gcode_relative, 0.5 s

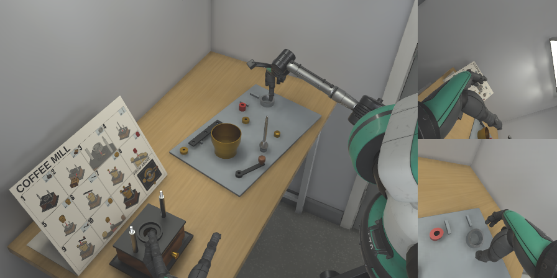R 238 -819 74, 1 0 -100, -1 -100 0, 70, tips 15 4 125, 24 89 126, 7 89 126, -10 40 66, -22 39 60. L 498 56 396, -4 -98 17, -99 6 12, 96, tips 15 12 123, 21 -106 124, 4 -106 125, -13 -107 122, -28 -104 102. Base. Camera 448 534 1096, 1 -73 -69, -100 -1 0

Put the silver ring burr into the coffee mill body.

T1 G91 G1 X6.2 Y-1.2 Z-38.0 A0.0 B-0.1 C0.6 S69.8
